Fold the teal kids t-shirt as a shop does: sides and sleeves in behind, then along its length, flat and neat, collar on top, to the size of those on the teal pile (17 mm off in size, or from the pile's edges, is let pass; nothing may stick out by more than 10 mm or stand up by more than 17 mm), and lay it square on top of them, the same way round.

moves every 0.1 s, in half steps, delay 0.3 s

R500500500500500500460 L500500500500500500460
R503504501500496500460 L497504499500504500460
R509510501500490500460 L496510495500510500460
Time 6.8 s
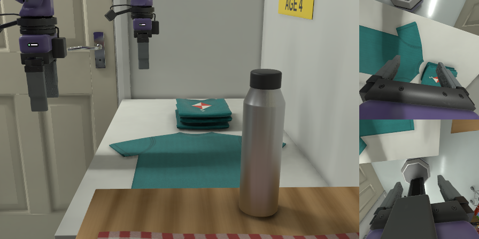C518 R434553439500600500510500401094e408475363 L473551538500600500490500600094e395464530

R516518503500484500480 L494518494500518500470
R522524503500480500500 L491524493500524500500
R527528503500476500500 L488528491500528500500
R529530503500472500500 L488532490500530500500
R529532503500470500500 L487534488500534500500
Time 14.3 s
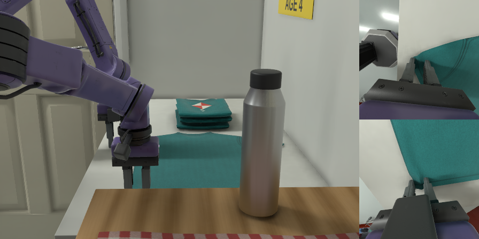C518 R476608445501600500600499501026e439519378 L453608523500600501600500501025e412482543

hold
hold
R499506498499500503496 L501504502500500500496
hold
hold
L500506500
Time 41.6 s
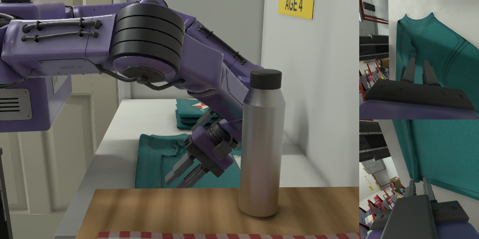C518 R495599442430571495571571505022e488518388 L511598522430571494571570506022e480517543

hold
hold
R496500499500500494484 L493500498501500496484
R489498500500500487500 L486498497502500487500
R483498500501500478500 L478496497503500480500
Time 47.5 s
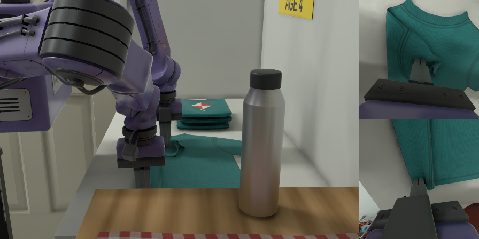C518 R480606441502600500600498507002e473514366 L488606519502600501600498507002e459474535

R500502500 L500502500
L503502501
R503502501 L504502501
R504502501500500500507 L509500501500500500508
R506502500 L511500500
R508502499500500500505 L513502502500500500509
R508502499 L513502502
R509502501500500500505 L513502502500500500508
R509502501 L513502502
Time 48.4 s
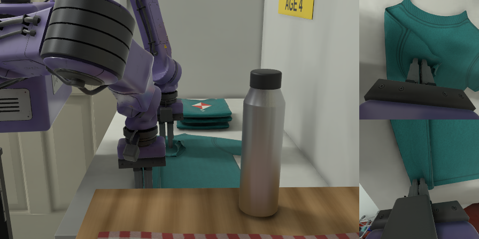C518 R480607442502600500600498507007e473514367 L489607519502600501600498507010e459475535

R507502502500500500506 L513502502500500500508
R509502501 L513502502
R509502501500500500505 L513502500500500500508
R509502501 L513502500
R509502501500500500505 L513502502500500500508
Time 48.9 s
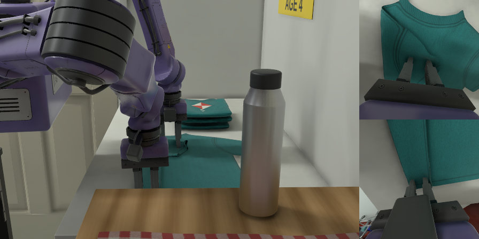C518 R482607442502600500600498507021e474514367 L492607519502600500600498507034e460476536

R509502501 L515502501
R508502499500500500505 L513502502500500500509
R509502501 L513502502
R508502499500500500505 L513502502500500500508
R509502501 L515502501
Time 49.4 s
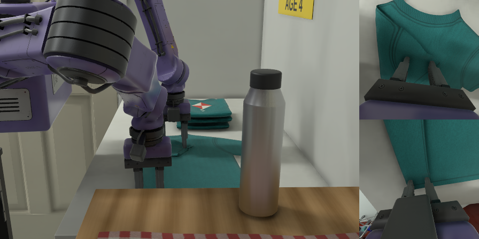C518 R483607442502600500600498507031e474514367 L494607520501600500600499507049e461477537

R509502501500500500505 L513502502500500500508
R509502501 L513502502
R506502500501500497505 L511502500499500498508
R504502501
L504502501
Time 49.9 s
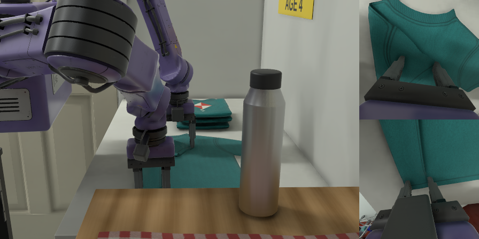C518 R485607442502600500600498507045e474514368 L497607520501600500600499507074e462478538

R500502500500500500500
hold
hold
hold
hold
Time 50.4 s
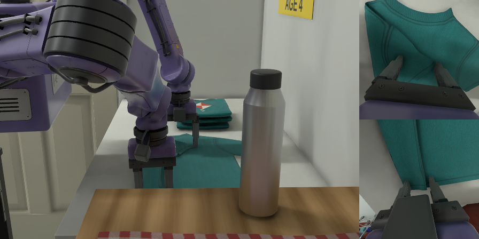C518 R485607442503600500600497507050e474514367 L498607520502600500600498507082e462478538

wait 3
R502504499
hold
R502502499
hold
hold
L500504500
R501504502
hold
R500502500 L503502501
hold
R502502499
hold
L500502500
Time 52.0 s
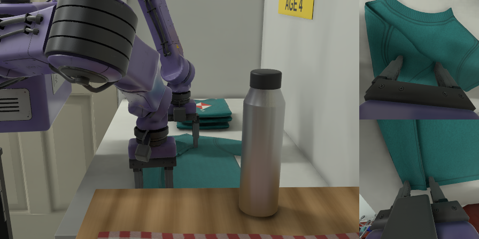C518 R485607442502600500600498507050e474514368 L498607520501600500600499507082e462478538

L500502500502500499500
hold
hold
hold
hold
hold
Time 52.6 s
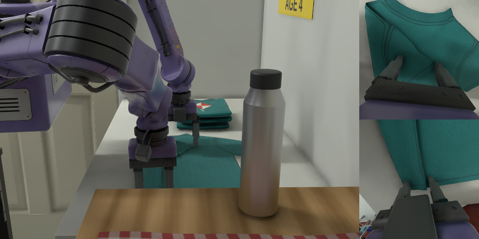C518 R485607442502600500600498507050e474514368 L498607520501600501600499507082e462478538

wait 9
R500494500e501492502 L500494500e500492500
R500478500e501476502 L500478500e500476500
R500458500e500458500 L500458500e498458501
R501440502e497444499 L500440500e496444501
R500432500e497440499 L500434500e494438502
R500436500e497440499 L500436500e496438501
R500448500e503446501 L500448500e504446499
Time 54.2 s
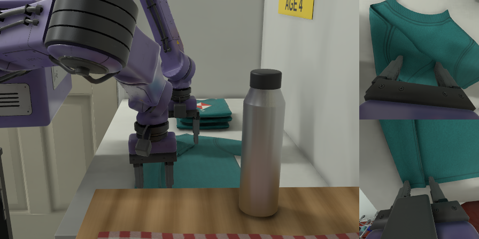C518 R486603442502600500600498507050e474511368 L498603520502600501600498507082e462475538

Re505462502 Le508464497
R500486500
hold
hold
L500498500
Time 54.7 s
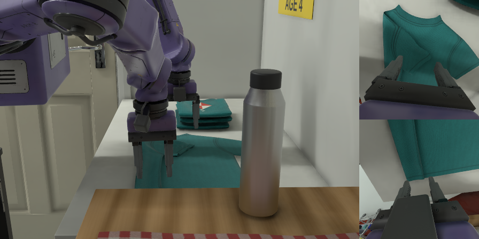C518 R486592442503600500600497507050e474500367 L498592520502600501600498507082e462464538

hold
hold
R511502502500500500484 L513500502500500500460
R524504502 L527504503500500500460
R539506503 L542506504498500501460
R549508501 L553508505
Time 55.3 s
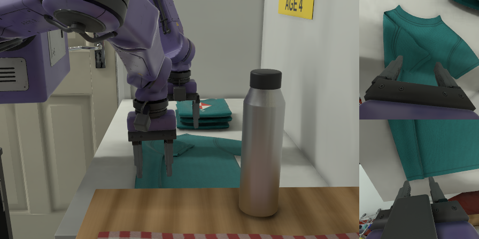C518 R486592442503600500600497507050e474499368 L498592520502600501600498507082e462463538

R556508503 L561508506
R561508504 L568508505
R565510504501500502500e517508517 L572510506
R569510503e518512519 L574510505
R572510504e518512519 L579512506500500500500
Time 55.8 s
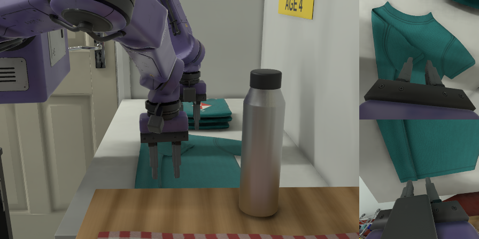C518 R493593442502600500600498507034e476499370 L506593520501600500600499507034e466467540

R573512503e519508523 L580512505
R576510505500500500500e520510525 L583512506500502500500
R576512505e523514530 L580510505
R576510505 L581510507
R573510503 L579510506500500500500
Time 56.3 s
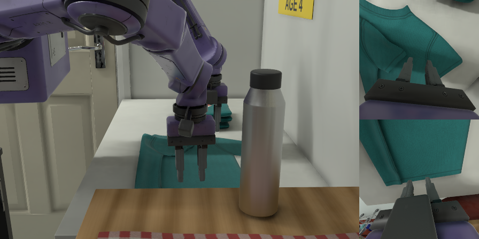C518 R506595443501600500600499507034e480501374 L521596521501600500600499507034e471476543

R572512504500502500500 L577512506
R567510504 L574510505500500500500
R563508505 L568510505
R556508503500500500500 L561508504
R549508501e512516521 L554508504
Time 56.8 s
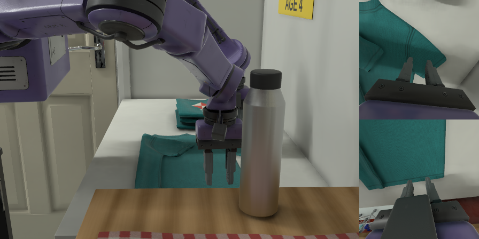C518 R521598444501600500600499507034e484503379 L537598522500600500600500506034e477488543

R543506502e511518519 L546506503
R528504501 L533504503500500500500
hold
R504500501
hold
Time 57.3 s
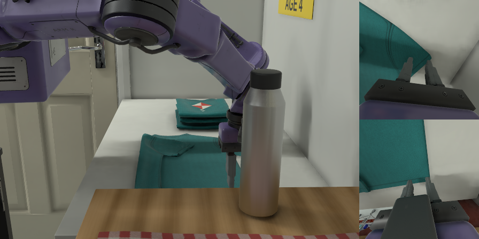C518 R532600444500600500600500506034e487506385 L549600523500600500600500506034e480501542

R500500500
hold
R502504499 L500502500
R502508499 L500508500
R501514497 L498514501
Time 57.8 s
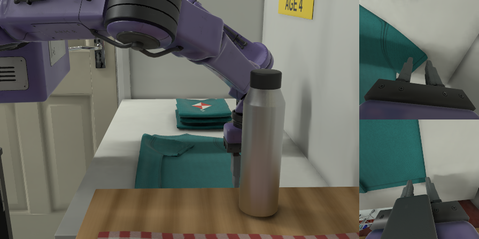C518 R534600444501600500600500506034e488506386 L551600523500600500600500506034e480504541

R501520497 L498520501
R501524497 L499522503
R503524497501500502500 L501524502500502500500
R503522497 L501524502
R503520497 L500522500
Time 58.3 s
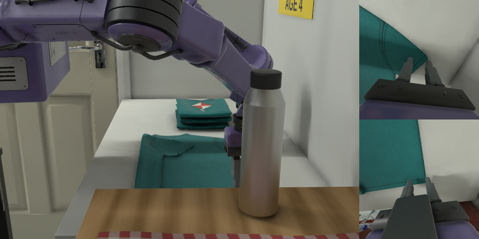C518 R535602444500600500600500506034e488507386 L551602524500600500600500506034e480505541

R501516497 L498516501
L498510501
R500504500
hold
hold
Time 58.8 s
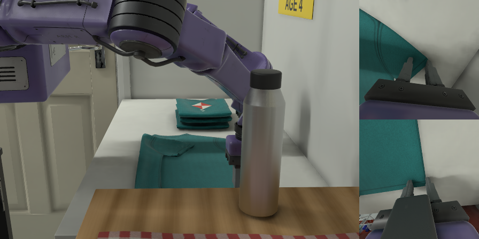C518 R535606443499600500600501507034e489510387 L551606524500600500600500506034e480509540

hold
L500500500
R500502500 L500502500
R500504500 L500504500
R500506500 L500506500
R500508500
R500508500 L500504500
R500508500 L500504500
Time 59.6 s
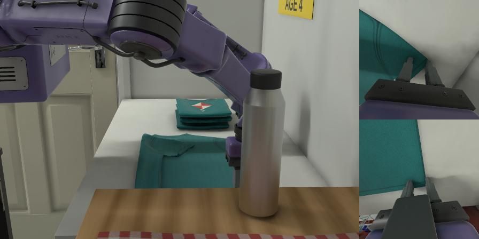C518 R535607443500600500600500506034e489510388 L551607524500600500600500506034e480510540

R500510500
R500508500 L500506500
hold
R500506500
L500504500500500500500
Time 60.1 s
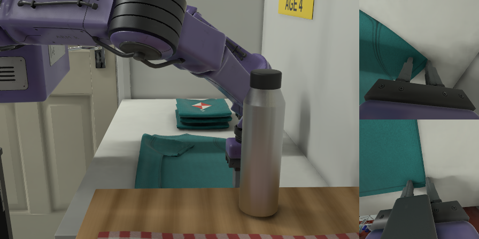C518 R535608443500600500600500506034e489510388 L551607524500600500600500506034e480511540

L500506500
R497506499 L498506501
R496506499500502500494 L496506499500500500494
R494506500 L494506500
R492506501500500500490 L494506500500500500495
R494506500500500500497 L494506500
R493506498500500500497 L494506500500500500496
R493508498 L492506501
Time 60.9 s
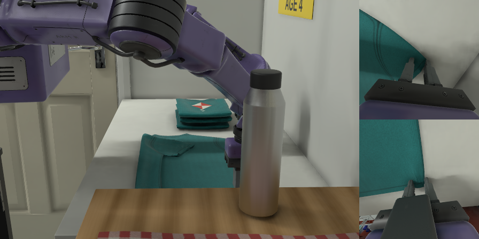C518 R534608443499600500600501506023e489510388 L550608524501600500600499506024e480510540

R493506498500500500495 L492506501501500502496
R493506498 L491506499
R493508498500500500497 L493506498501500502495
R493506498 L493506498
R493506498500500500497 L493506498500500500497
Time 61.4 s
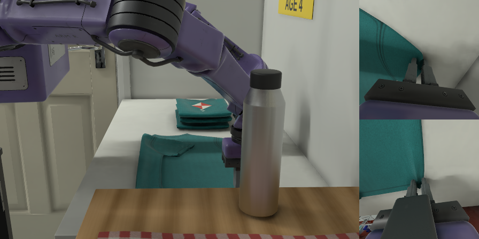C518 R533608443500600500600500506015e489510387 L549608524501600500600499506016e480508541

R493508498 L493506498
R493508498500500500497 L494506500500500500497
hold
R496506499
L497508499
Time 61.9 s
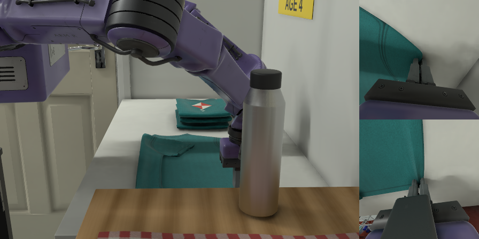C518 R532608443500600500600500506005e488509387 L548608524501600500600499506005e480506541

hold
R499508498501500502490 L497506499499500503490
hold
L500508500
L500508500
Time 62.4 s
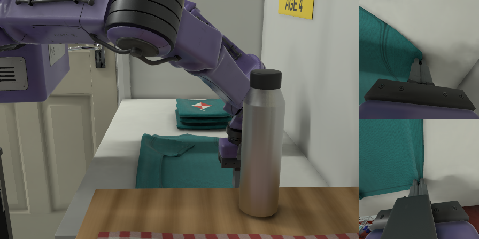C518 R531607443500600500600500506004e488509386 L548608524501600500600499506004e480505541

R500506500500500500500
hold
R500508500
hold
hold
hold
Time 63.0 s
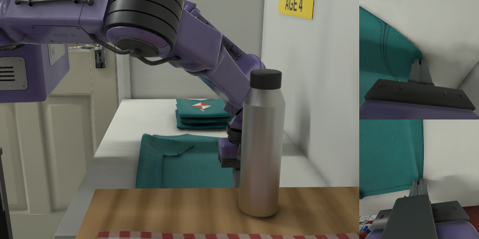C518 R531607443500600500600500506004e488509386 L548608524500600500600500506004e480506541

hold
Le500512517
Le497516533
Le497524544
Le498524543
R499504498 L498502501500500500500e496518537
R499498498 L496492501e499502526
R497492499500498500500 L492478501e497484527
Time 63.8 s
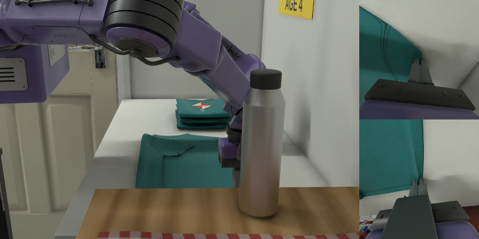C518 R531607443500600500600500506004e488509386 L547608524500600500600500506004e480507545

R495486498 L487462500
R491480499 L478448499
R489476500500500500500 L469442496
R487476500 L461438497
R485478499 L456438497501500502500
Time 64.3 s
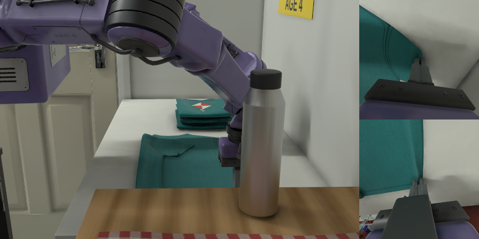C518 R531607443500600500600500506004e488509386 L547605524500600500600500506004e479507551

R482478498 L450438497
R480480499 L446440496
R478482497499500498500 L441444496502500499500
R478484499501500496500 L437448497501500496500e465430527
R476486498501500491500 L437454495501500491500e461430527
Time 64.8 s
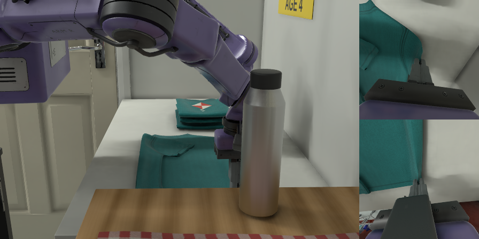C518 R529602443500600500600500506004e486505384 L539593523501600500600499506004e476493555

R476488498500500489500 L435460496500500489500
R476490498502500487500 L437466495500500487500
R476494498501500485500 L437474495501500485500
R478498499500500483500 L441486496501500485500
R480500499501500480500 L448500497501500485500
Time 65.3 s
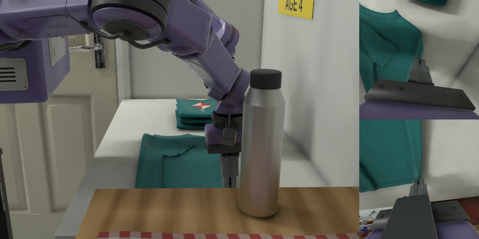C518 R525599443503600500600497506004e484502380 L529584522504600501600496506004e469478560

R485502499501500480500e486500479 L454514497502500487500
R487504498501500480500e489506481 L459522498502500487500
R487506500501500480500 L461526497502500487500
R487508500501500480500 L463528496501500485500e492470443
R487510498501500480500 L463528498501500485500e491472427
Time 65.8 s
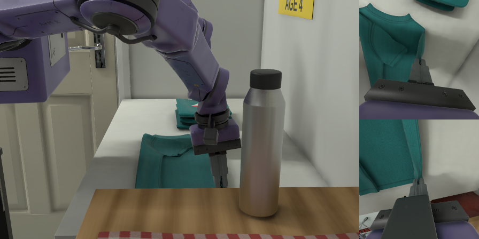C518 R520598442515599501599485506004e482501376 L516581522515599501599485506003e462467560

R487510498501500480500 L463528496501500485500e486474403
R487508498502500482500 L465526498501500485500e482474373
R487508498502500482500 L461528499502500489500e487484386
R487508500500500483500 L460528502502500489500e502500457
R487508500500500483500 L460528500500500489500
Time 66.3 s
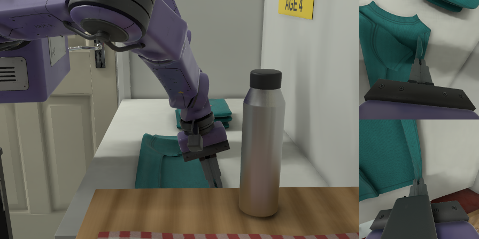C518 R518600442527596502596473506004e480503374 L510586521524597502597476506003e461462548

R488508502500500481500 L463528498500500487500
R488508502501500480500 L467528497498500484500
R487508500501500480500 L467526497500500483500
R486510497501500480500 L464526494500500483500
R486510497501500480500 L464526494501500485500
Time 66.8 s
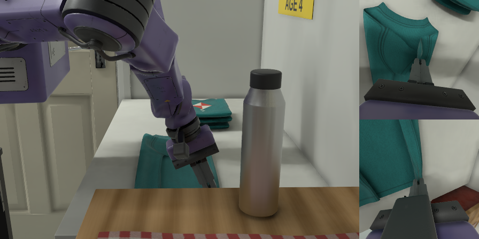C518 R515602442539592502592461506004e479505372 L501592521532595503594468505003e461462540

R487510498501500480500 L463528496501500485500
R487508500501500480500 L463530498499500485500
R487508500501500480500 L463530498499500485500
R487508500501500480500 L463528496501500485500
R487510498501500480500 L461528497501500485500
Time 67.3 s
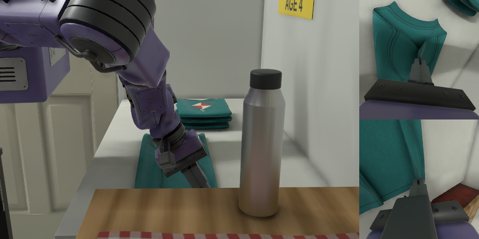C518 R513603442551586503586449506004e478509371 L494597520542591503590458505003e467470552

R487508500500500483500 L465524498502500487500
L476518498
R496502501500500494500 L487510500501500496500
hold
hold
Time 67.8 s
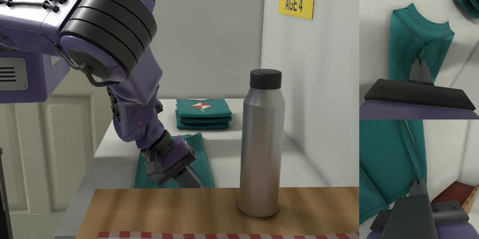C518 R510605442562578504578438505004e478514371 L487603520551586503586449505003e472481554

hold
hold
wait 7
R500496500500500500510 L500496500500500500510
R500492500500500500511 L500492500500500500511
R497492499 L497490499
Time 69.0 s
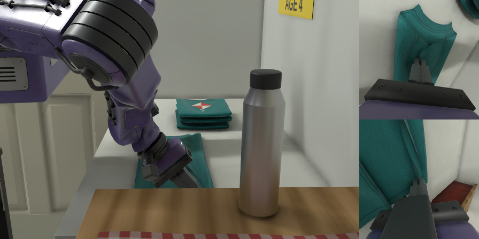C518 R510605442564577504576436505004e479515371 L485604520553585504585447505003e473483554

R496494499500500500507 L496490499500500500507
R492494501 L493492498
R489494500 L489492500
R483494500 L485494499
R480492499 L478494499
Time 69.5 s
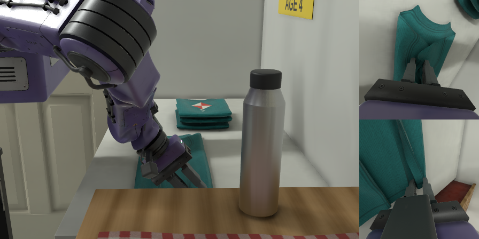C518 R509604442564577504576436505021e478514371 L485603520553585504585447505021e473482554

R476490498 L476492498
R476486498 L474488499
R476482498 L480486499
R480478499 L487486498
R485482499
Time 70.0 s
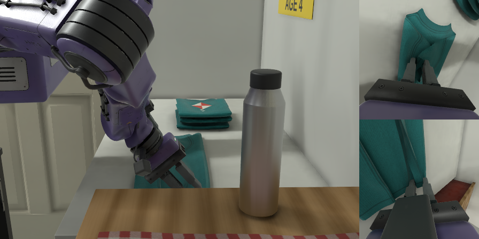C518 R506603442564577504576436505022e478514370 L481601520553585504585447505021e473482554

hold
hold
R500500500
hold
hold
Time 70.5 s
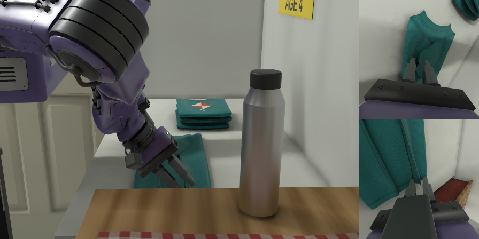C518 R503599441564577504576436505022e476513368 L479599519553585504585447505021e472480554

hold
R504498501500500506484 L503498501499500504484
R506496500499500515500 L507496502500500511500
R511494500500500523500 L511494502500500517500
R511492500499500528500 L513492502499500522500
R513492502499500532500 L515492501498500524500
R513492502498500535500 L518492502497500529500
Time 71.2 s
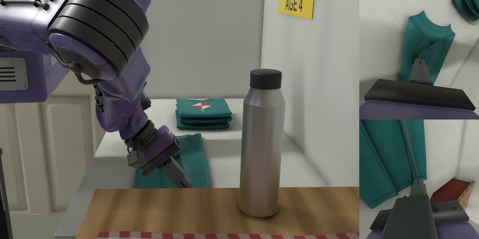C518 R503599441561579504579439505001e476512368 L480599520550586504586450505001e471479554

R516496503498500537500 L518494504496500531500
R516498503497500539500 L520496503497500533500
R518500502498500541500e509478514 L520498501497500533500e478454433
R518502502498500541500 L520502501497500533500e481460405
R518506502500500540500 L522504501496500531500e486474407
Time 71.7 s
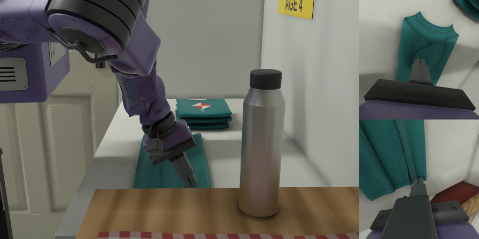C518 R506598441542591502591458506001e476505368 L483598520534594503594466505001e466471554

R515510501499500539500 L525506498497500527500e501496461
R516510503498500537500 L526508497496500525500e515524535
R514512503497500533500 L519512500496500525500e524544591
R512510504497500529500 L512514504496500525500e523552600
R510510503498500524500 L508512506497500522500
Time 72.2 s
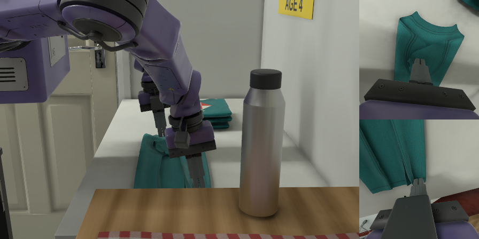C518 R509599441516599501599484506001e478502372 L487598521513599502599487506001e463464540

R504508501500500517500
hold
hold
R500500500 L500500500501500502500
hold
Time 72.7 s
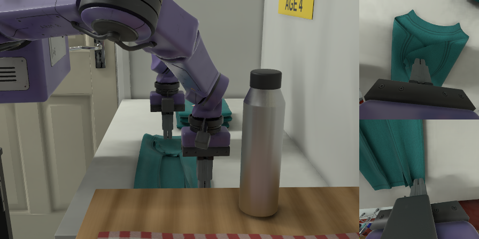C518 R512601442498600500600502506001e482503377 L490601521499600500600501506001e467472556

hold
hold
hold
R499502498 L497502499
R497506499 L496508499
